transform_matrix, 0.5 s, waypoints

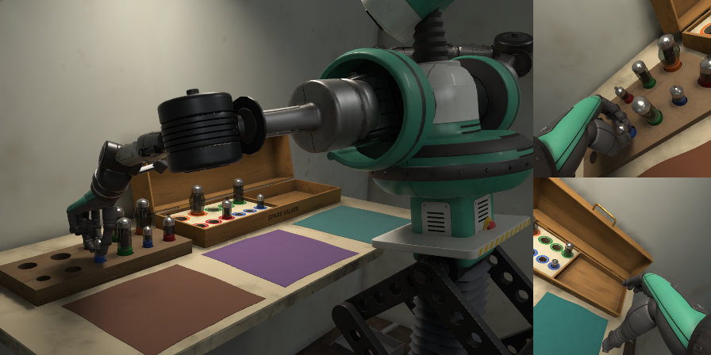R 459 -305 1039, 0 0 -100, 100 0 0, 96, tips 15 -12 123, 21 106 124, 4 106 125, -13 107 122, -28 104 102. L 520 425 844, 0 1 -100, -100 -5 0, 12, tips 15 -33 124, 24 -59 125, 6 -61 125, -10 -40 63, -21 -39 57. Base. Camera -399 932 1209, 66 -72 -21, -73 -68 2
right matrix: 0.000 1.000 0.000 0.459 1.000 0.000 0.000 -0.305 0.000 0.000 -1.000 1.039; gripper: 0.096; thumb: 0.015 -0.012 0.123; index: 0.021 0.106 0.124; middle: 0.004 0.106 0.125; ring: -0.013 0.107 0.122; little: -0.028 0.104 0.102
left matrix: 0.048 -0.999 0.002 0.520 -0.999 -0.048 0.009 0.425 -0.009 -0.002 -1.000 0.844; gripper: 0.012; thumb: 0.015 -0.033 0.124; index: 0.024 -0.059 0.125; middle: 0.006 -0.061 0.125; ring: -0.010 -0.040 0.063; little: -0.021 -0.039 0.057
base: 0.000 0.000 0.000

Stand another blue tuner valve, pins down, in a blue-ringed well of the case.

left matrix: 0.048 -0.999 0.002 0.520 -0.999 -0.048 0.009 0.425 -0.009 -0.002 -1.000 0.857; gripper: 0.000; thumb: 0.017 -0.045 0.120; index: 0.023 -0.052 0.124; middle: 0.006 -0.056 0.123; ring: -0.010 -0.041 0.058; little: -0.021 -0.040 0.053
